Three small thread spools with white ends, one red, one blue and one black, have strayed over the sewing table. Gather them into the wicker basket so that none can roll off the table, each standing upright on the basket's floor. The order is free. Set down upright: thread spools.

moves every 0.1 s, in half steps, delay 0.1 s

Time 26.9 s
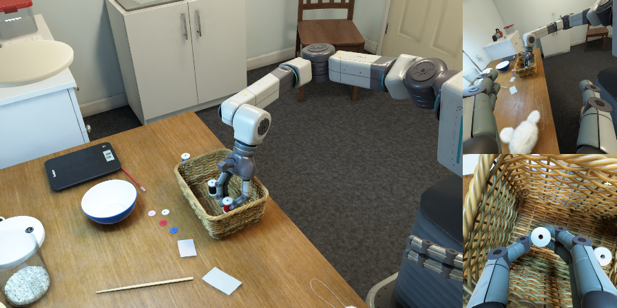C538 R494702452471590467425500567008t500487645i512513647m488512646e566646548 L585636360455526585588529538126t500575645i512426647m488426647e667695319

R502502500
hold
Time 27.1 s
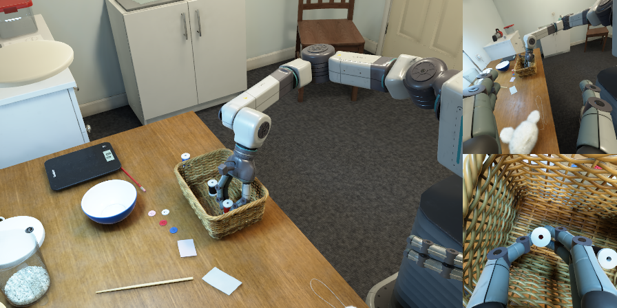C538 R494703452471590467426500567008t500488645i512513647m488512646e566646548 L585636360455526585588529538126t500575645i512426647m488426647e667695319

hold
Rt500504499i500496499m500497499
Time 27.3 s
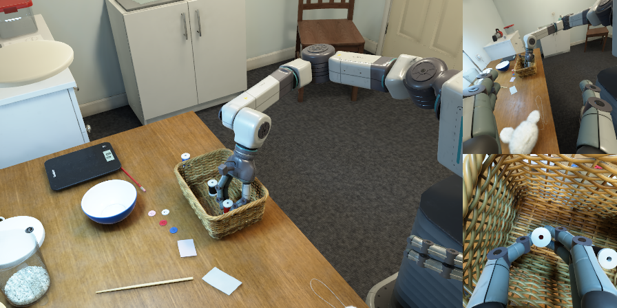C538 R494703452471590467426500567008t500487645i512513647m488512646e566646548 L585636359455526585588529538126t500575645i512426647m488426647e667695319

Rt500499500i500499500m500499500
Ri500501500m500501500
Rt500499500i500502500m500502500
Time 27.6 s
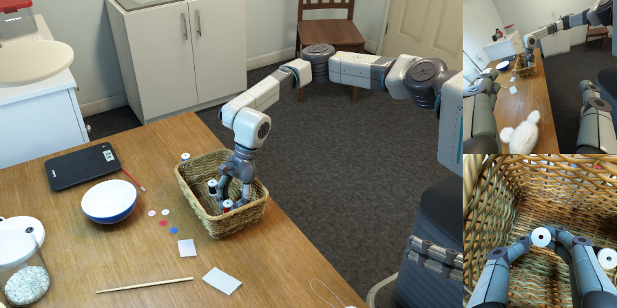C538 R494703452471590468426500567010t500486646i512513647m488513647e566646548 L585636359455526585588529538126t500575645i512426647m488426647e667695319

Rt500498500i500503500m500503500
Rt500497500i500503500m500503500
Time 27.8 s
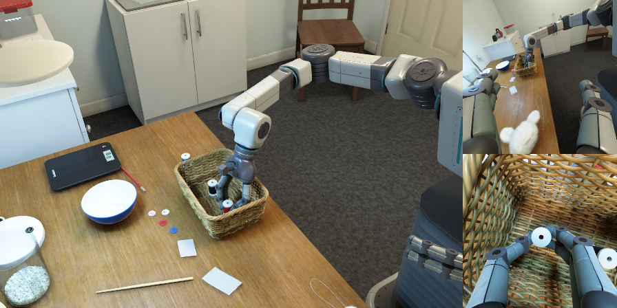C538 R494704452471590468426500567012t500485645i512515647m488514647e566646548 L585636359455526585588529538126t500575645i512426647m488426647e667695319

Rt500491500i500508500m500509500
Rt500490500i500509500m500510500
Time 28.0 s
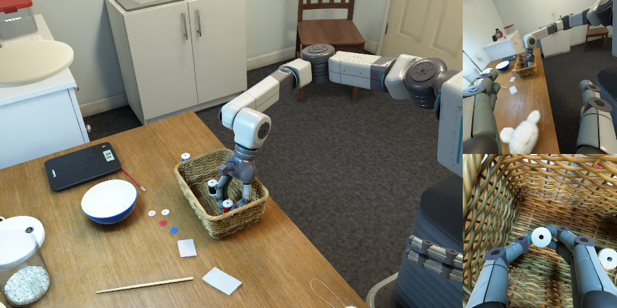C538 R494704452471590468426500567021t500480646i512519647m488519647e566646548 L585636359455526585588529538126t500575645i512426647m488426647e667695319

hold
hold
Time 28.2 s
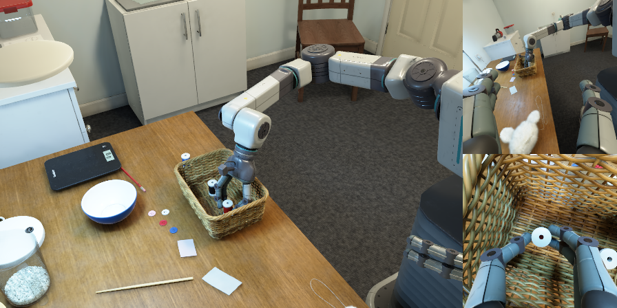C538 R494704452471590468426500567031t500475646i512524647m488524647e566646548 L585636359455526585588529538126t500575645i512426647m488426647e667695319

Rt500498500
hold
R502484502
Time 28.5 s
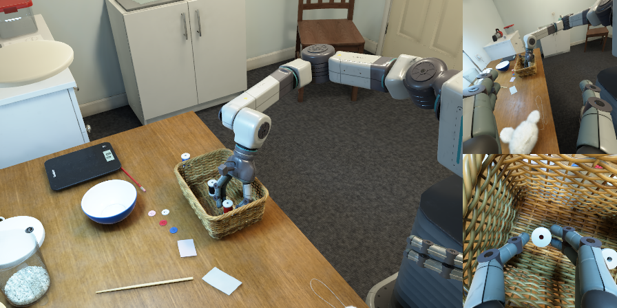C538 R494704452471590468426500567033t500474646i512525647m488525647e566646548 L585636359455526585588529538126t500575645i512426647m488426647e667695319

R501462504i500500499
R497438517t500495500i500505499m500505500
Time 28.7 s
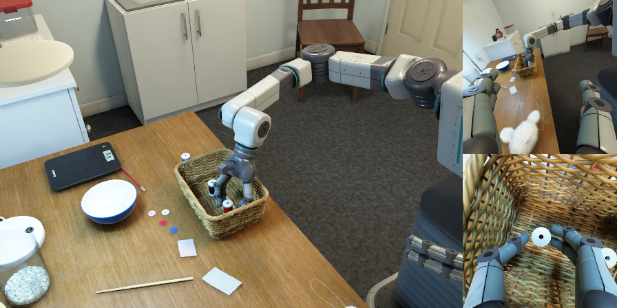C538 R494701453470590468426500567033t500474646i512525647m488525647e566645548 L585636359455526585588529538126t500575645i512426647m488426647e667695319

R490420534498504502500t500494500i500506500m500506500
R482412556497512505500i500506500
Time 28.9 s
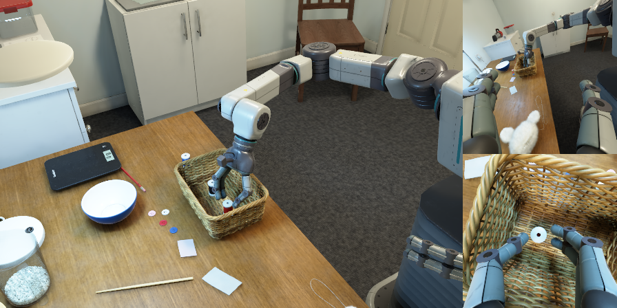C538 R492691457469589467427499568042t500470646i512529647m488529647e568643550 L585636359455526585588529538126t500575645i512426647m488426647e667695319

R477418575493520505500
R473434588491526508500
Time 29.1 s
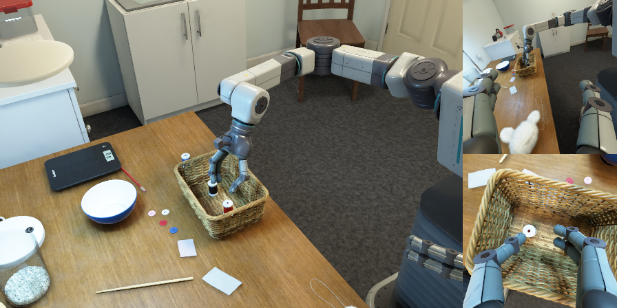C538 R490685463466588468431500572045t500468646i512530647m488530647e571639553 L585636360455526585588529538126t500575645i512426647m488426647e667695319

R465444600492528510500
R463460600494528509500
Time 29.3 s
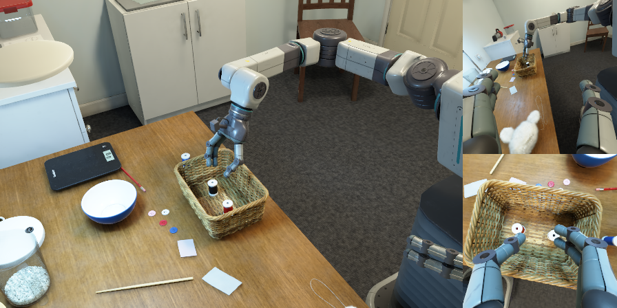C538 R485678476458585469441500580045t500468646i512531647m488531647e577634558 L585636360455526585588529538126t500575645i512426647m488426647e667695319

R458472605494528509500
R458486603494528509500
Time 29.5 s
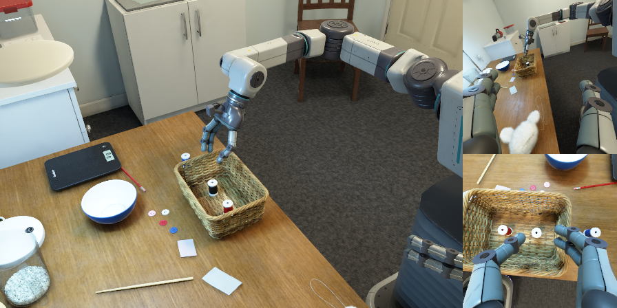C538 R482676484454584471447500585045t500468646i512531647m488531647e582630561 L585636360455526585588529538126t500575645i512426647m488426647e667695319

R454500606494528511500e529486517
R453518598496526511500e518494509
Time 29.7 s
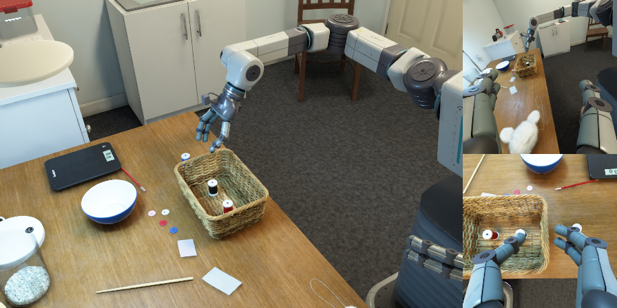C538 R477676495449582474455500589045t500468646i512531647m488531647e586628563 L585636360455526585588529538126t500575645i512426647m488426647e667695319

R449536587496526511500
R455550565497520509500
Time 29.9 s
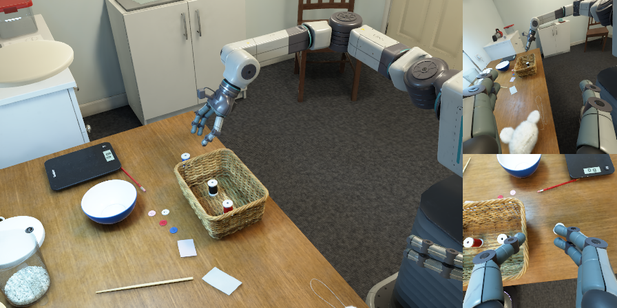C538 R470681506443579478465500594046t500468646i512531647m488531647e587627563 L585636360455526585588529538126t500575645i512426647m488426647e667695319

R463556541499512506500
R473550521
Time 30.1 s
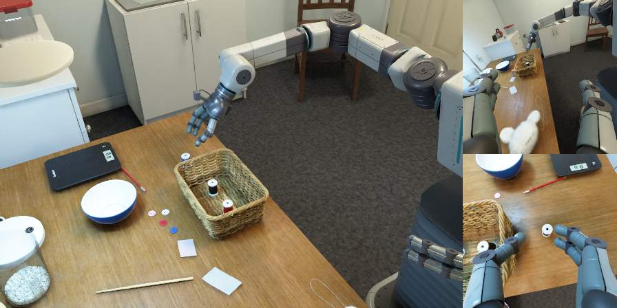C538 R467686509441578480468500595046t500468646i512531647m488531647e586628563 L585636360455526585588529538126t500575645i512426647m488426647e667695319

R483540507
R492524501
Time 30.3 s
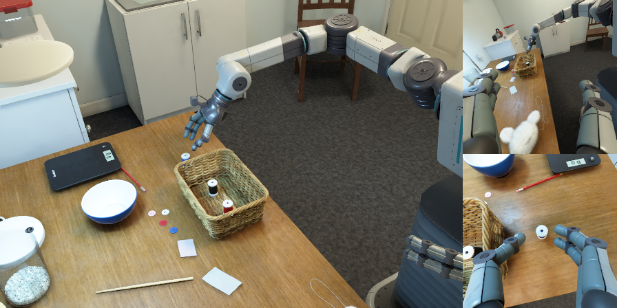C538 R465691510441578480468500595046t500468646i512531647m488531647e584630562 L585636360455526585588529538126t500575645i512426647m488426647e667695319

R498510498
hold
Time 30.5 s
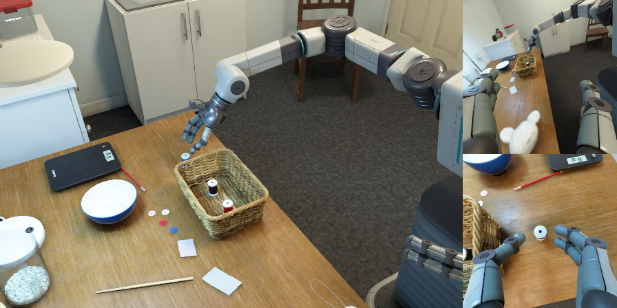C538 R464692510440578480468500595046t500468646i512531647m488531647e583630562 L585636360455526585588529538126t500575645i512426647m488426647e667695319

hold
hold
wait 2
